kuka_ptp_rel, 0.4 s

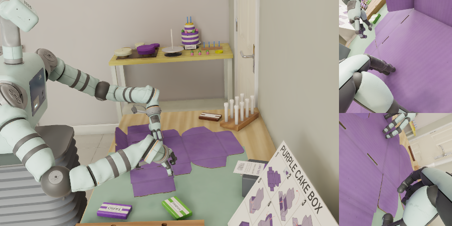R joints 39 41 -24 84 95 -65 -44, 578 -191 829, 35 8 -93, 25 95 18, 26, tips 13 13 91, 13 66 92, 5 37 62. L joints 50 30 -38 83 94 -79 -17, 521 58 812, 1 -2 -100, -20 98 -3, 81, tips 17 4 103, 18 -89 104, 3 -95 104. Torso joints 231. Base. Camera 553 -1315 1533, 2 92 -40, 100 -6 -8

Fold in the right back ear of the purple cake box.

R: PTP_REL {A1 1.09, A2 -3.30, A3 1.11, A4 -5.35, A5 -1.82, A6 4.41, A7 -4.19}
R: GRIP(28.9)
L: PTP_REL {A1 -0.03, A2 0.04, A3 0.00, A4 0.08, A5 -0.01, A6 0.01, A7 0.03}
L: GRIP(80.5)
L: SET_thumb({thumb_x -2.5, thumb_y 0.3, thumb_z -0.8})
L: SET_middle({middle_x -0.2, middle_y 4.4, middle_z 0.5})
